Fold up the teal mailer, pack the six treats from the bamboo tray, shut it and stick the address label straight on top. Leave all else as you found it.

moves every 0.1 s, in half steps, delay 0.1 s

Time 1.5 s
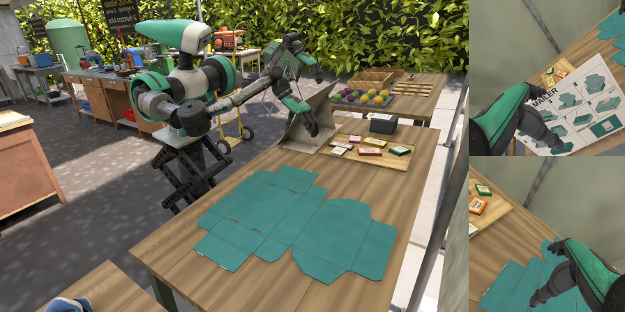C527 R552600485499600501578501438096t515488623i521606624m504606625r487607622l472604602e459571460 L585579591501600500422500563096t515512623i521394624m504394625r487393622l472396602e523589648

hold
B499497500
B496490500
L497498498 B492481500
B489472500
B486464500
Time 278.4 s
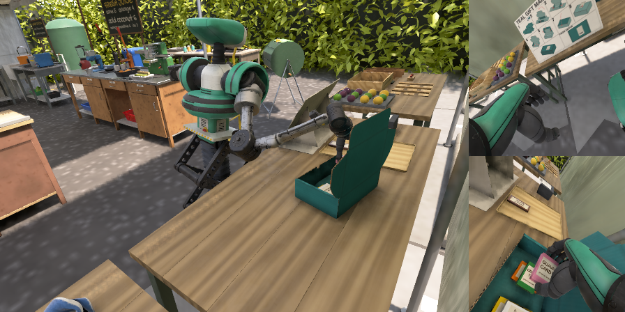C527 R589623464500600500582500557061t515511625i521586626m504586625r487586622l473583609e500606474 L508618681500600500407500537062t515491624i521415625m504415625r487414622l473412609e404570684

hold
R502530501
R502560501
R503568499
R501562498
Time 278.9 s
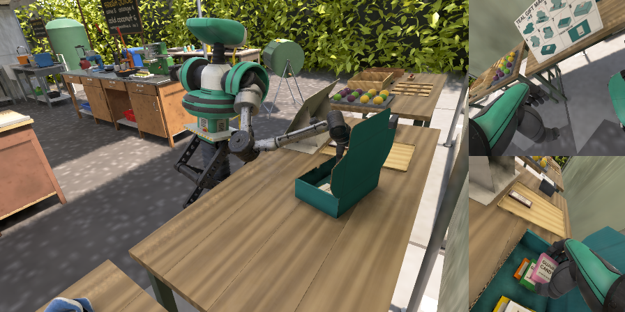C527 R589631464499600500582501557061t515511625i521586626m504586625r487586622l473583609e499608476 L508618681500600500407500537062t515491624i521415625m504415625r487414622l473412609e404570684

R500546500
R499530502
R500514500
hold
hold
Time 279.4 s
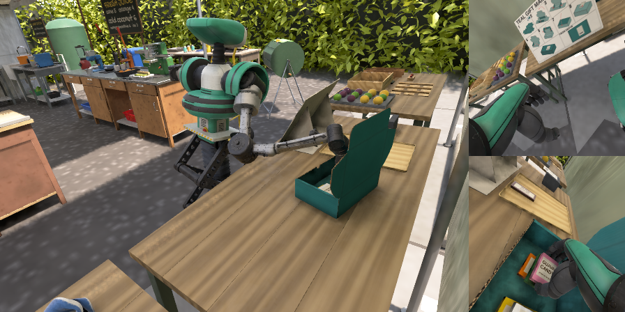C527 R589641464499600500582501557061t515511625i521586626m504586625r487586622l473583609e497611478 L508618681500600500407500537062t515491624i521415625m504415625r487414622l473412609e404570684

Rt500511499i500494500r500498500
Rt500504500i500498500m500499500r500499500
Rt500499500i500501500m500501500r500501500l500501500
Rt500499500i500502500m500502500r500502500l500502500
Ri500501500m500501500r500501500l500501500
Rt500499500i500501500m500501500r500501500l500501500
Rt500496500i500503500m500504500r500504500l500502500
hold
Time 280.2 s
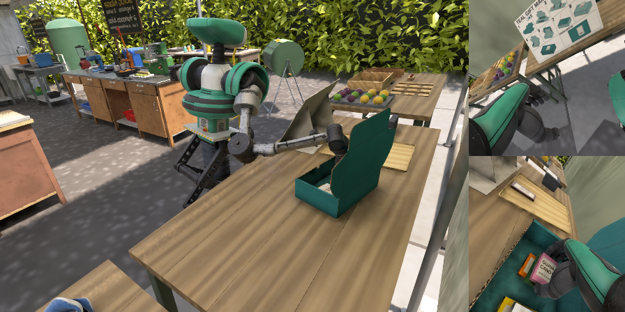C527 R589641464499600500582501557066t515508625i521589626m504588625r487587622l473585609e497611478 L508618681500600500407500537062t515491624i521415625m504415625r487414622l473412609e404570684

Rt500496500m500501500r500502500l500504500
Ri500499500l500504500
Rt500496500i500502500m500502500r500503500l500505499
Rm500502500l500505498
R500496500
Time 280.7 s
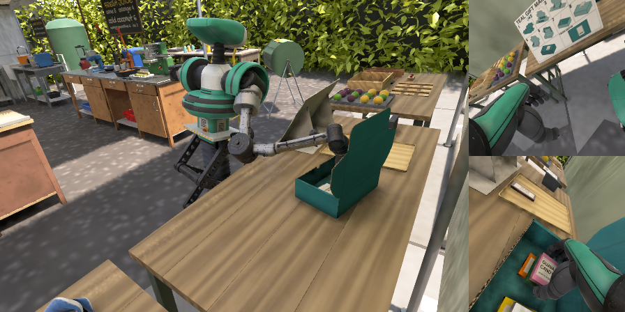C527 R589641464499600500582501557076t515502625i521592626m504592625r487593622l473592608e497611478 L508618681500600500407500537062t515491624i521415625m504415625r487414622l473412609e404570684

R500476500
R501450503
R504426508
R510418517
R529442543502496501500
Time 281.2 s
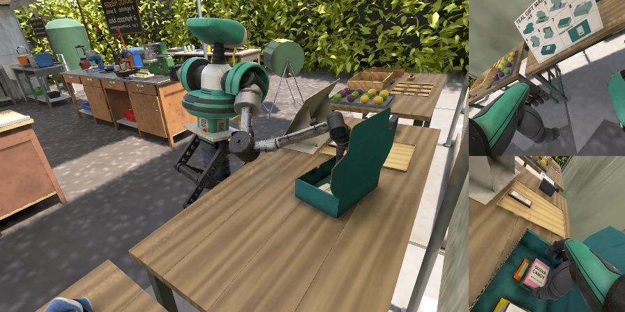C527 R590628465500600500582500557077t515501625i521593626m504592625r487593622l473592608e499608476 L508618681500600500407500537062t515491624i521415625m504415625r487414622l473412609e404570684

R544472571503492502500
R553490582503492502500
R556496586503492502500
R554498585503492502500e549490495
R551500585503492502500e549486495
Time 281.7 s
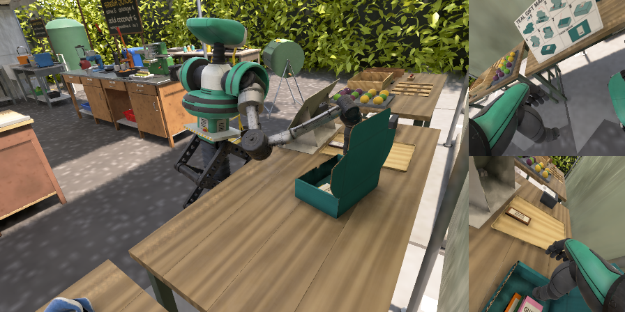C527 R603623485497600502578501562077t515501625i521593626m504592625r487593622l473592608e510606473 L508618681500600500407500537062t515491624i521415625m504415625r487414622l473412609e404570684

R547502587504492501500e550488497
R543506590504492501500r500499500l499502499
R534512593503492502500t500504500i500498500m500499500
R526518594503492499500t500501500i500499500
R517522596501492498500t500503500i500498500l499503499
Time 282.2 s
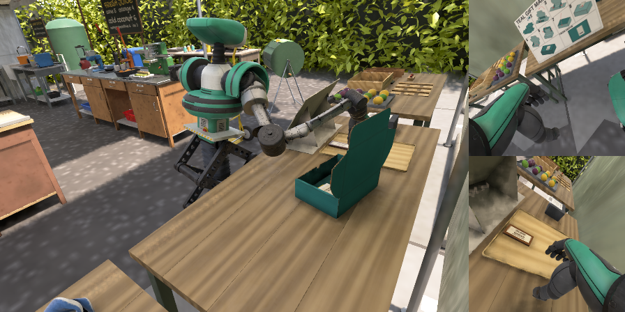C527 R615625509494600504573501568074t515503625i521592626m504592625r487593622l473590609e524602472 L508618681499600500407500537062t515491624i521415625m504415625r487414622l473412609e404570684

R510526596501492498500t500499500i500501500r500499500l499503499
R507528597501492498500i500499500l499502499
R506530595501492498500t500499500i500501500r500498500
R506530595501492498500t500505500i500498500m500499500r500499500
R504528587501492498500t500501500i500499500e543478507
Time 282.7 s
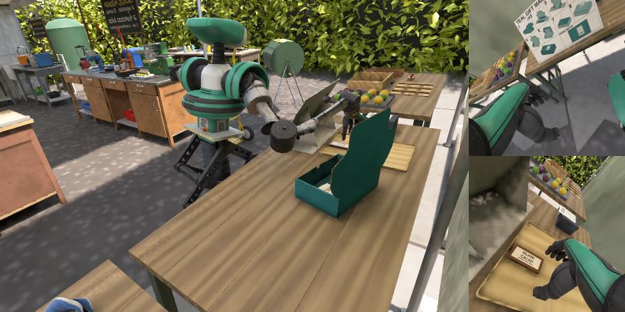C527 R618632536494600504567501574074t515503625i521591626m504591625r487591622l473590609e534600474 L508618681500600500407500537062t515491624i521415625m504415625r487414622l473412609e404570684

R502516554t500504500i500497500m500498500l499503499
R499506519t500498500i499500500m500499500
R499500502i500501500
Ri500501500
R500502500
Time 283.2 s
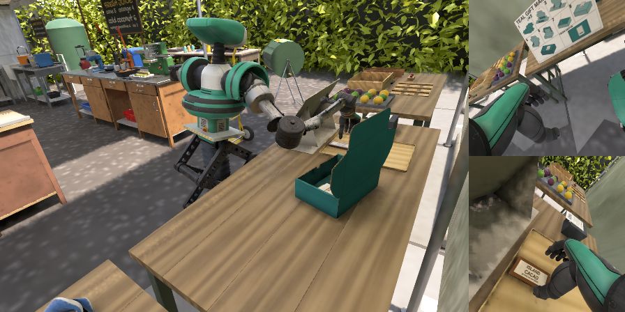C527 R618635545494600504565501576072t515504625i521590626m504590625r487591622l473591609e540597475 L508618681500600500407500537062t515491624i521415625m504415625r487414622l473412609e404570684

R500520500
R500540500
R499548497
R499546497
R498538499
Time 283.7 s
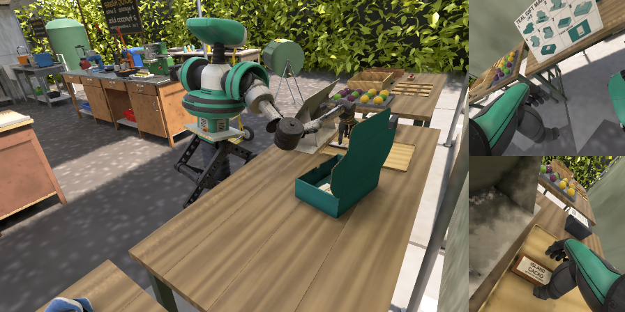C527 R618645545494600504566501576072t515504625i521590626m504590625r487591622l473591609e539599476 L508618681500600500407500537062t515491624i521415625m504415625r487414622l473412609e404570684

R500528500
R500516500
hold
hold
R498500499t500501500i500498500m500498500r500497500l500499500
Rt500502500i500499500m500499500
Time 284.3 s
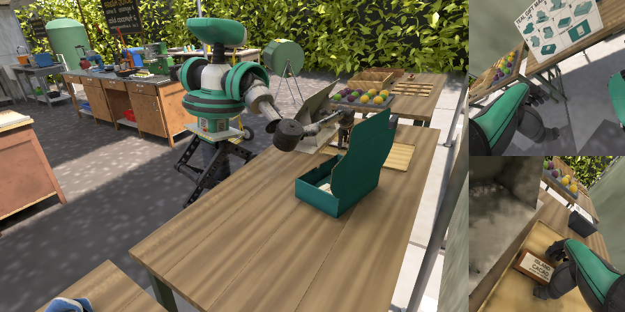C527 R618649545495600504566500576072t515504625i521590626m504590625r487591622l473591609e538600476 L508618681500600500407500537062t515491624i521415625m504415625r487414622l473412609e404570684

Rt500507500i500497500m500498500r500498500
Rt500499500i500501500m500499500
Rt500504500i500497500m500497500r500497500l499501499
Rt500501500i500498500r500498500l499502499
Ri500499500m500499500r500498500l499502499
Rt500507500i500496500m500497500
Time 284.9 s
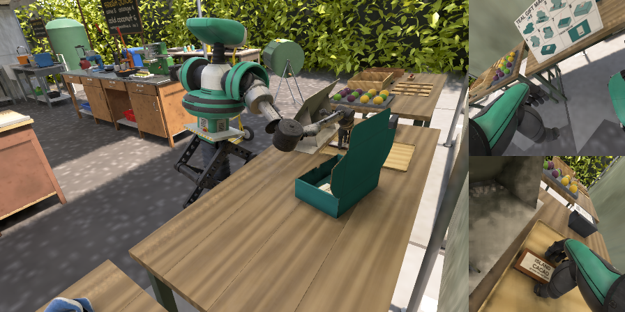C527 R618649545494600504566500576063t515508625i521587626m504586626r487586622l474585610e538600476 L508618681500600500407500537062t515491624i521415625m504415625r487414622l473412609e404570684

Rt500503500m500496500r500497500l499501499
Ri500498500m500498500r500497500l499501499
Rt500500499i500499500m500498500r500498500l499505499
Rm500499500r500496500l499502498
Rt500505500i500497500m500498500r500497500l499499498
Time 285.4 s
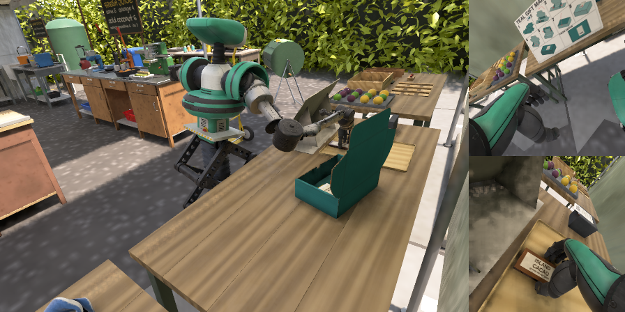C527 R618649545494600504566500576056t515512624i521583626m504582626r487583622l473585610e538600476 L508618681500600500407500537062t515491624i521415625m504415625r487414622l473412609e404570684

Rt500502501i500498500m500497500l499503499
Rt500503500m500498500l499500500
Rt500499500i500498500l500498500
Rt500502500i500497500m500497500r500497500l500498500
Rt500502500i500499500m500499500l500496500
Rt500508499i500497499m500497499
Rt501513498i500494499m500496499r500495500l500493500
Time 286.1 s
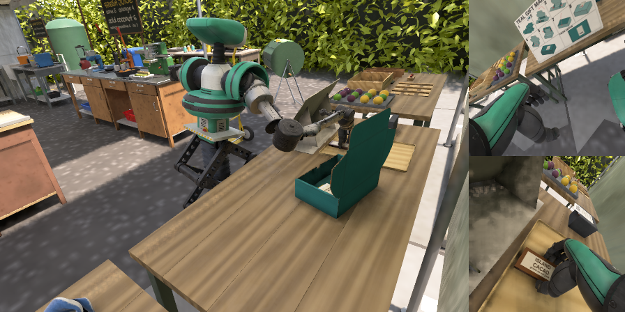C527 R618649545494600504566500576049t515515625i521579626m504579626r487579622l472583609e538600476 L508618681500600500407500537062t515491624i521415625m504415625r487414622l473412609e404570684

Rt501515498i500493499
Rm500495499r500497499
Rt500514498i500493500m500495499r500497499l500498500
hold
Rt499514497i500493499r500498500
hold
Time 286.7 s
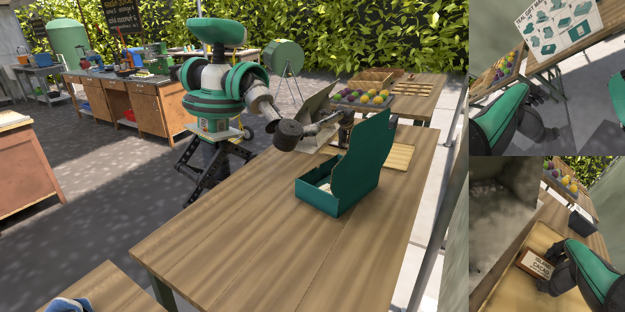C527 R618649545494600504566500576046t516517624i521578626m504578625r487577621l472575609e538600476 L508618681500600500407500537062t515491624i521415625m504415625r487414622l473412609e404570684

hold
R500470500
R499440497
R499424480500502500500
R497426457500504500500
